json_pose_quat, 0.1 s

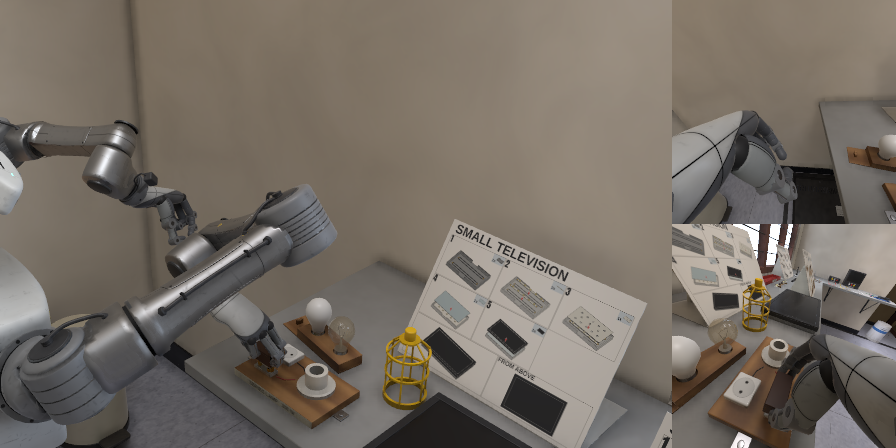R 530 -98 70, 34 2 -94, 6 -100 0, 50, tips 13 17 134, 26 83 135, 7 83 135, -11 46 60. L 544 185 188, 19 -42 -89, -89 -45 3, 5, tips 17 -35 122, 19 -66 124, 7 -47 80, -11 -43 71. Camera -245 -1097 1010, 61 64 -46, 74 -67 4
{"right": {"position": [0.530, -0.098, 0.070], "rotation": [0.006, -0.984, -0.031, -0.173], "gripper": 0.050, "thumb": [0.013, 0.017, 0.134], "index": [0.026, 0.083, 0.135], "middle": [0.007, 0.083, 0.135], "ring": [-0.011, 0.046, 0.060]}, "left": {"position": [0.544, 0.185, 0.188], "rotation": [0.135, 0.830, -0.505, 0.196], "gripper": 0.005, "thumb": [0.017, -0.035, 0.122], "index": [0.019, -0.066, 0.124], "middle": [0.007, -0.047, 0.080], "ring": [-0.011, -0.043, 0.071]}}

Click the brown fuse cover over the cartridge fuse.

{"right": {"position": [0.530, -0.098, 0.066], "gripper": 0.035, "thumb": [0.015, 0.046, 0.127], "index": [0.024, 0.067, 0.132], "middle": [0.006, 0.067, 0.131]}, "left": {"gripper": 0.004, "thumb": [0.018, -0.036, 0.122], "ring": [-0.011, -0.044, 0.070]}}
